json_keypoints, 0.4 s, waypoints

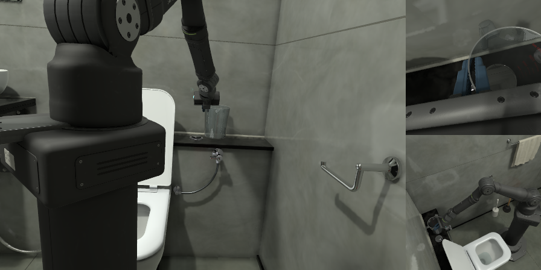R 757 382 148, 60 52 -62, 69 -73 6, 9. Camera -220 -454 343, 73 63 -24, 66 -74 7
{"arm": {"points": [685.7, 319.7, 221.6, 747.2, 392.1, 146.9, 767.2, 371.0, 148.5]}}

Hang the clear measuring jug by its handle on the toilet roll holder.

{"arm": {"points": [670.2, 307.0, 264.7, 735.9, 374.3, 189.4, 749.3, 359.6, 190.7]}}
